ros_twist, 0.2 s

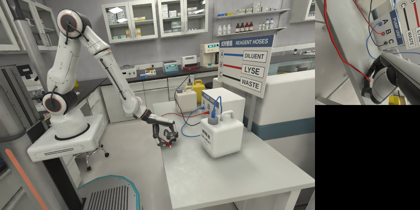R 557 -123 4, 11 -48 -87, 97 23 -1, 1, tips 24 49 156, 26 82 157, 9 62 105, -14 57 94, -30 56 85. Base. Camera 446 -725 495, 11 92 -38, 98 -17 -11

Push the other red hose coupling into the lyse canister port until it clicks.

twist: {linear: {x: 0.000, y: 0.000, z: 0.000}, angular: {x: 0.00, y: 0.00, z: 0.00}}
gripper: {position: 0.000}
thumb: {thumb_x: 0.005, thumb_y: 0.011, thumb_z: -0.004}
index: {index_x: 0.005, index_y: -0.013, index_z: -0.004}
middle: {middle_x: 0.001, middle_y: -0.008, middle_z: -0.025}
ring: {ring_x: 0.000, ring_y: 0.000, ring_z: -0.016}
little: {little_x: 0.002, little_y: 0.000, little_z: -0.021}
cmd_vel: {linear: {x: 0.000, y: 0.000}, angular: {z: 0.00}}
